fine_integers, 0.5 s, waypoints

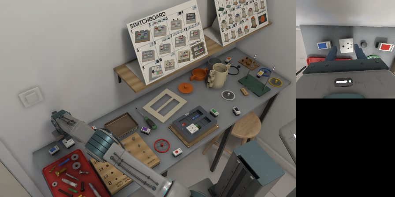R 371 -668 56, 6 -20 -98, -96 -27 -1, 56. Base. Camera 322 181 1182, -31 -60 -74, -89 45 0
37094,-66793,5646,24017,-18167,2569,5585,0,0,0

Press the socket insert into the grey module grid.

36722,-66999,3808,24039,-18031,2704,5585,1,-1,9
